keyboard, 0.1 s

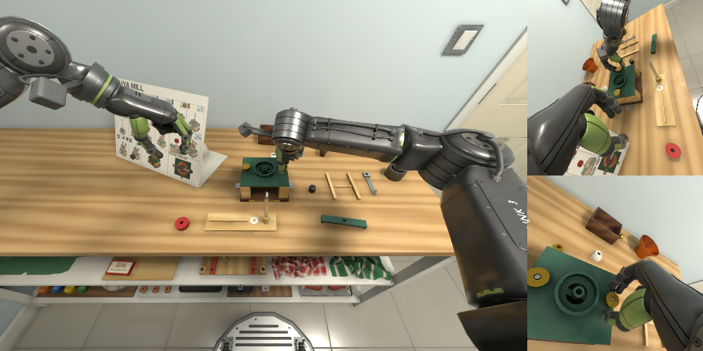R 62 396 430, -1 100 1, 24 -1 97, 34, tips 16 22 124, 23 72 125, 6 72 125, -10 40 66, -21 39 59. L -208 256 327, 0 100 -1, -90 0 -44, 35, tips 15 -22 124, 24 -72 125, 6 -72 125, -10 -40 66, -21 -39 60. Base. Head 0 46. Camera 498, 0 72 70, 100 0 0

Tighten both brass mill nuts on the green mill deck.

R> q3 j2 z5 L> d6 f5 w4 k1 q5 l1 z4
